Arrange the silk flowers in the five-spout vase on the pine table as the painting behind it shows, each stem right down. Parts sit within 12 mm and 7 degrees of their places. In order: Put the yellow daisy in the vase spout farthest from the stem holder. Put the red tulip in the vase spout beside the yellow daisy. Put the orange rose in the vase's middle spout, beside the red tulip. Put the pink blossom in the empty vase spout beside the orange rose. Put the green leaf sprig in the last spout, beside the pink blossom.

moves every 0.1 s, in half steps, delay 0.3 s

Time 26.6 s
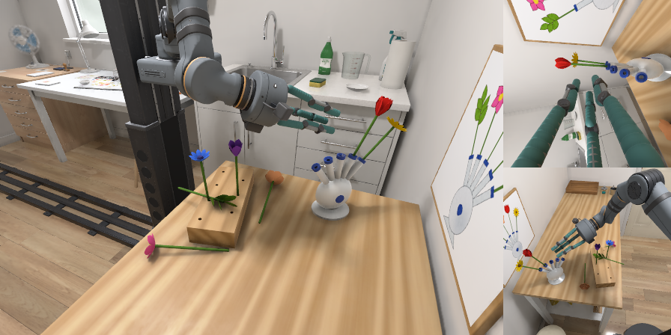C531 R543552389589541521491559420030e466473409

R463518515469490523500
R463524515471490522500
R463534515472490524500
R463542515472488524500
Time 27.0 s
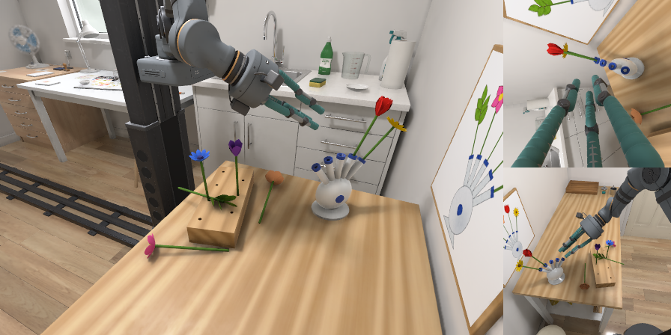C531 R534553392580559513488537408030e464461417

R463550515472486524500
R461558514474488525500
R463568515476488526500
R463576515475486527500
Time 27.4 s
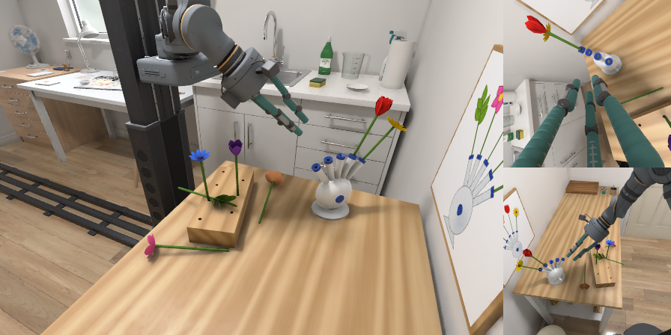C531 R526561395568573506492515401030e466457422

R462586512475484527500
R464592511478486526500
R469590510481488525500
R475580510484490522500
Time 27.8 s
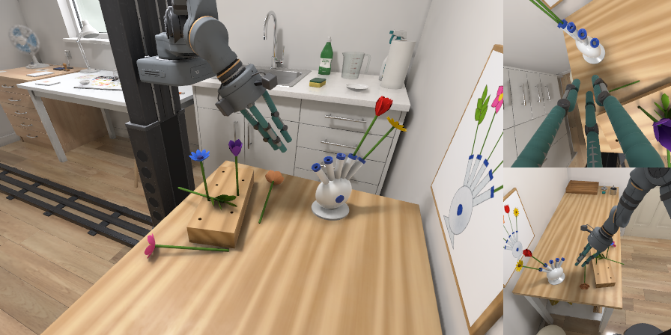C531 R517575398553585497502496400030e472460422

R483562507488492515500
R491544501492496510500
R498526499496498505500
R503512499
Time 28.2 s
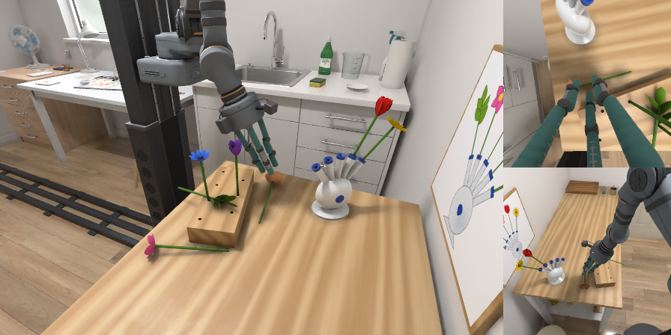C531 R511592401540591491512486402030e478467420

R503504497
hold
hold
R506516500
